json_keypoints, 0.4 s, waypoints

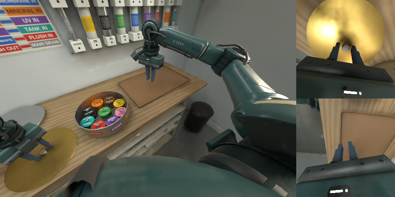R 492 -240 972, 0 1 -100, 88 48 0, 18. L 399 275 836, -1 0 -100, 71 -70 0, 36. Base. Head -26 44. Camera 103 -36 1252, 64 -31 -70, -44 -90 0
{"right": {"points": [492.0, -240.4, 1091.6, 475.8, -248.7, 971.5, 508.8, -230.7, 971.7]}, "left": {"points": [399.2, 275.1, 956.1, 418.3, 255.0, 836.0, 378.8, 294.1, 836.1]}, "base": [0.0, 0.0, 0.000], "head": [-0.455, 0.772]}

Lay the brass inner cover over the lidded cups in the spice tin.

{"left": {"points": [399.1, 274.9, 956.5, 409.7, 263.2, 836.5, 387.3, 285.5, 836.6]}, "base": [0.0, -0.2, 0.000]}
